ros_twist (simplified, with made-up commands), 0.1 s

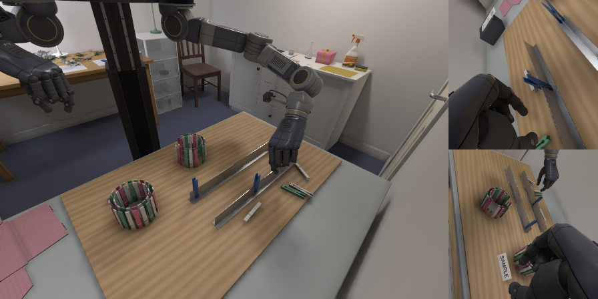R 404 -168 250, 0 0 -100, 36 93 0, 14, tips 15 26 124, 15 68 125, 7 44 74, -10 41 66, -21 39 59. L 629 324 87, 23 5 -97, -42 91 -5, 14, tips 15 -26 124, 15 -68 125, 7 -43 74, -10 -40 66, -22 -39 59. Base. Camera 942 -14 473, -70 36 -61, 42 90 4

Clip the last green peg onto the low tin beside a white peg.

right_twist: {linear: {x: 0.000, y: 0.000, z: 0.000}, angular: {x: 0.00, y: 0.00, z: 0.00}}
right_gripper: {position: 0.015}
right_thumb: {thumb_x: 0.000, thumb_y: 0.000, thumb_z: 0.000}
right_index: {index_x: 0.000, index_y: 0.000, index_z: 0.000}
right_middle: {middle_x: 0.000, middle_y: 0.000, middle_z: 0.000}
right_ring: {ring_x: 0.000, ring_y: 0.000, ring_z: 0.000}
right_little: {little_x: 0.000, little_y: 0.000, little_z: 0.000}
left_twist: {linear: {x: 0.073, y: 0.054, z: -0.010}, angular: {x: 0.02, y: -0.09, z: 0.25}}
left_gripper: {position: 0.014}
left_thumb: {thumb_x: 0.000, thumb_y: 0.000, thumb_z: 0.000}
left_index: {index_x: 0.000, index_y: 0.000, index_z: 0.000}
left_middle: {middle_x: 0.000, middle_y: 0.000, middle_z: 0.000}
left_ring: {ring_x: 0.000, ring_y: 0.000, ring_z: 0.000}
left_little: {little_x: 0.000, little_y: 0.000, little_z: 0.000}
cmd_vel: {linear: {x: 0.000, y: 0.000}, angular: {z: 0.00}}
